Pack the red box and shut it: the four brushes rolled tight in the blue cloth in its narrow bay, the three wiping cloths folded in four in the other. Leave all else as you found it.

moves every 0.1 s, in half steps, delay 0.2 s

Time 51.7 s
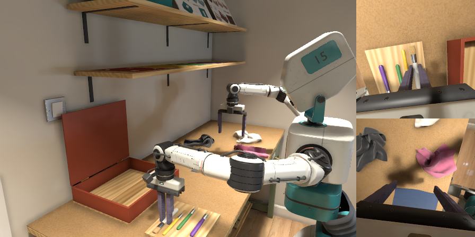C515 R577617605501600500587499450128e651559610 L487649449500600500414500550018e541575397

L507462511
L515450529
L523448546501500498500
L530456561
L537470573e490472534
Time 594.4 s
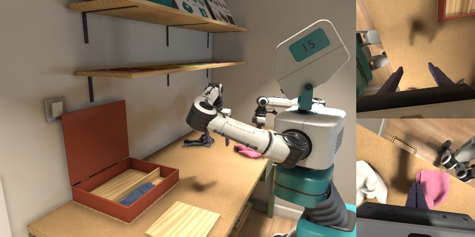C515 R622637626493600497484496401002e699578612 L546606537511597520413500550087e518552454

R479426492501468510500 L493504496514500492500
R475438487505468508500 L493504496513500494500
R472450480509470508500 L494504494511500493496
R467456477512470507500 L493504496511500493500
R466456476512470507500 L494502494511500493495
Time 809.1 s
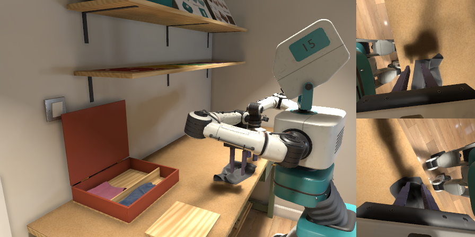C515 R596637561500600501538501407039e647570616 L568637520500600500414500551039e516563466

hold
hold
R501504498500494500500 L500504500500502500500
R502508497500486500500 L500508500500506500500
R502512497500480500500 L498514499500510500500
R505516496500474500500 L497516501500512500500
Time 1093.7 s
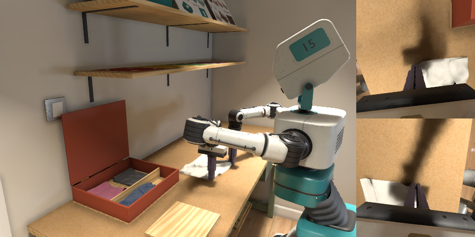C515 R572649576497600502576504435003e638584614 L539650533500600501414499550001e515567463

hold
hold
R503498499 L499498497
R503490499498498499500 L499490497
R500478500498496499500 L501476498498500499500
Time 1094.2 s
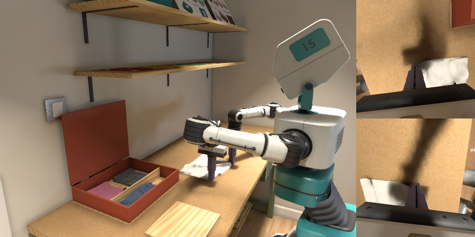C515 R572648576497600502576503435003e638584614 L539650533500600501414499550001e515567463

R499468502499496497500 L502466497
R501466503500496500500 L502464497
R502466504501496503500 L503466495502502501500
R504466505500496504500 L506466494503502502500
R504466505498496503500 L506466494503500502500
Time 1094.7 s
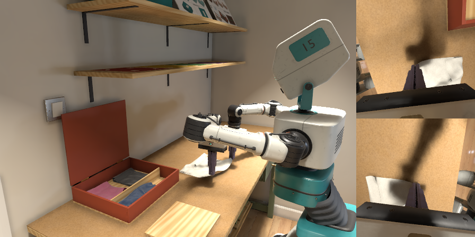C515 R573642576498600501578502438002e638581614 L540643532500600500414500550001e515565462

R504468505499496502500 L503466495503498502500
R503468502501496503500 L504466493503500502500
R504466500501496503500 L506464494503500502500e504478486
R506466502501496503500 L506466494503500502500e505480489
R507468500500496504500 L508468495503500502500e504482486
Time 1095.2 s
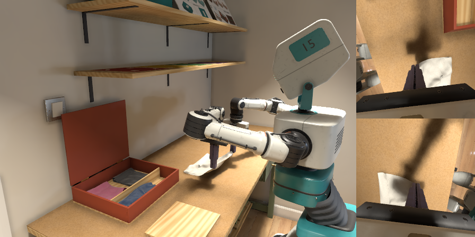C515 R574632577494600501580505441002e641578615 L541633530498600504414496551001e516561458

R508468498 L509468494503500502500
R508468498501498503500 L510466492
R508466498501496503500 L510466492502500501500
R507468500502496504500e509480501 L509466494503500502500
R507468500501498503500e509480501 L509466494
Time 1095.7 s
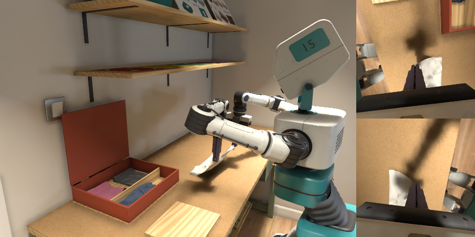C515 R576623577491600501582508443002e643574616 L543624529496600507414493550001e517555455

R508468498501498503500e509484501 L509468494503500502500
R508468498501498503500e509486501 L509468494
R508468498501496503500e507486500 L509466494502500504500
R507466500501496503500e507486500 L507466493
R508468498501498503500e512482500 L510468492502502501500
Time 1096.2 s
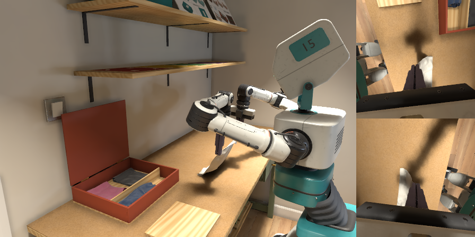C515 R578614576488599501583511445002e646569616 L546614527494599510414490550001e518551452

R508466498502498504500e512482500 L509468494503502502500
R509468496502498504500 L510468492
R511468498501498503500e513478499 L513468491501500503500
R511470498e518468497 L513468491
R513468494501498503500e517470496 L513468491502500501500
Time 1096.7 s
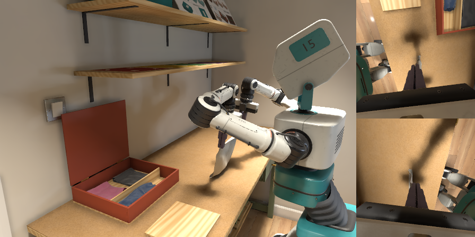C515 R580605576484599502584514448002e648565615 L548605525492599513415487550001e520547450

R513468494 L513468491
R512468496 L513470491501500503500
R512470496502498501500 L513470491501500503500
R513470494501498503500e515476495 L514468490501500503500
R513470494501498503500e521466492 L513468491
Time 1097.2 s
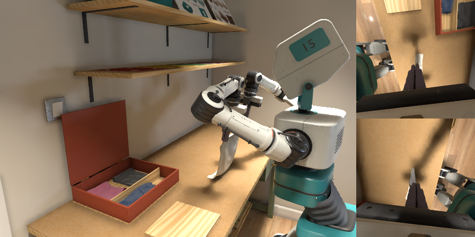C515 R584596574482598502584516449002e651558615 L552597523490598514415484550001e522543448

R512468496 L513468491501500503500
R512468496502500501500 L513470491
R513468494501500503500 L513468491502500501500
R513470494501498503500 L514468490503500502500
R512470496502498501500e514478492 L512470489e514480492
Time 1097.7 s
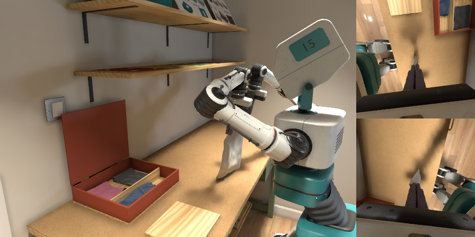C515 R587588572480598502585519450002e655552613 L556588521489598516415482550001e525539448

R509476496e517474492 L510476492501500503500
R507482497502500501500e516480494 L508482495
R504492500e509490496
R502498501
L498500499
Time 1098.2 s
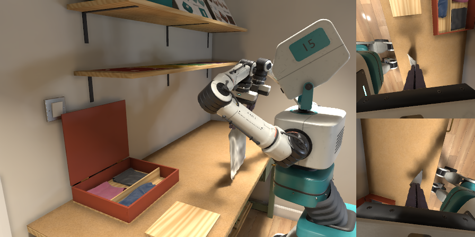C515 R589581571478597503585521451002e658547611 L559581519487598518416480550001e527535446

hold
hold
hold
hold
hold
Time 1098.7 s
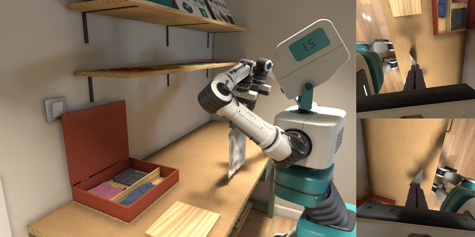C515 R590581571478597503585521451002e658546611 L559581519487598518416480550001e528535446

hold
hold
hold
hold
hold
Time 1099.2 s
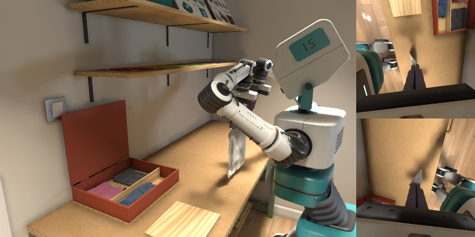C515 R590581571478598503585521451002e658546611 L559581519487598518416480550001e528535446

hold
hold
hold
hold
hold
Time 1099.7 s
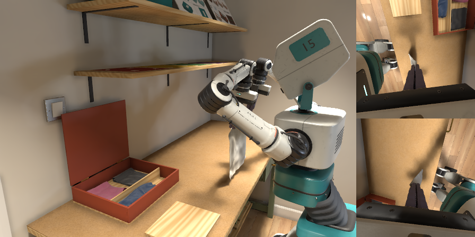C515 R590581571478598503585521451002e658546611 L559581519487598518416480550001e528535446

hold
hold
hold
hold
hold
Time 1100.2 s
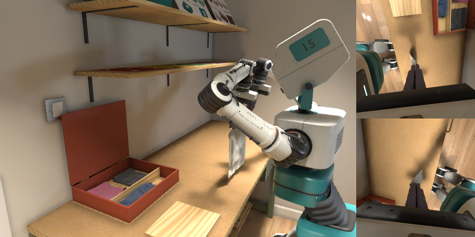C515 R590581571478598503585521451002e658546611 L559581519487598518416480550001e528535446

R496506502 L494506501
R492514505 L490512505501498503500
R489522507501500503500 L485518509
R487528509 L482522510502500504500
R487530509501500503500 L481524512502500504500
R485530509502500504500 L479524510502498504500
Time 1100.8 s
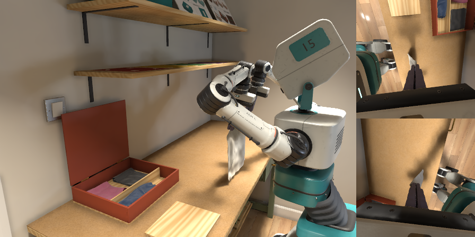C515 R588584572477597503584522451002e658548612 L556584520486597518416479549001e527535446

R485528509 L478522512502498504500
R483526508 L478520512502500504500
R479524510502500501500 L476520511
R477520514502500504500 L475518513501500503500
R476518516502500504500 L475518513502500504500
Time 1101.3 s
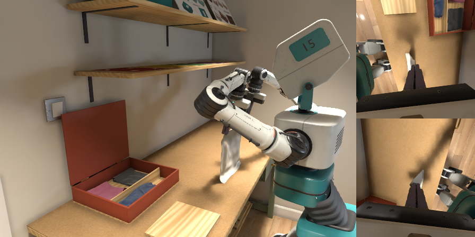C515 R583592574475597504584524451002e657552613 L551590524483596520416475548001e525539447

R476518516502500504500 L477518514502500504500
R475518513502500504500 L477518514502500504500
R476518516502500504500e497504501 L475518513e497504501
R476518516502500504500 L476518511502500504500
R476516516 L478516512502500504500
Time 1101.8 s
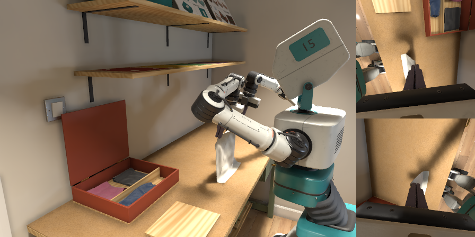C515 R577597578472596506583527452002e655555614 L544595527480596521417472548001e523542448

R477518514502500504500 L478518512
R475518513 L477518514501500503500
R475518513502500504500 L475518513502500504500
R477518514502500504500 L476520511502500504500
R476518516502500504500 L478522512502500504500
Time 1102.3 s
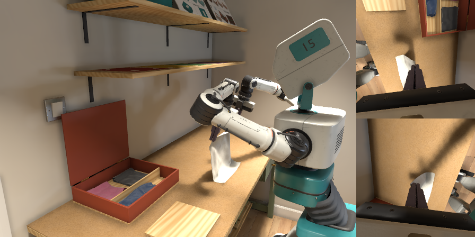C515 R570602582470595507583530452002e653557615 L538600531478595523418469548001e521545448

R477520514502500504500 L478520512503500507500
R477522514504500505500 L478520512
R477520514504500505500 L479520510502498504500
R477518514502500504500 L478520512502500504500
R477520514502500504500 L478522512502500504500
